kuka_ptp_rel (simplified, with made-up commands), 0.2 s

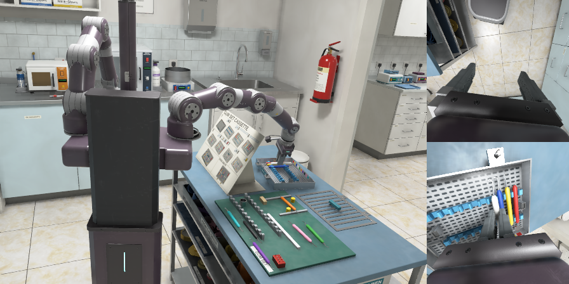R joints 63 79 10 38 22 49 6, 381 -673 58, 30 4 -95, 95 12 30, 11. L joints -7 16 27 111 0 26 7, 387 147 199, 0 0 -100, 0 100 0, 94. Torso joints 834. Base. Camera -1230 -185 776, 93 -9 -36, -7 -100 7

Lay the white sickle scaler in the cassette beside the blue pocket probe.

R: PTP_REL {A1 -0.14, A2 1.24, A3 -0.93, A4 -1.04, A5 -0.49, A6 0.98, A7 0.61}
R: GRIP(0.5)
L: PTP_REL {A1 -0.01, A2 0.09, A3 -0.02, A4 -0.10, A5 0.00, A6 0.06, A7 0.01}
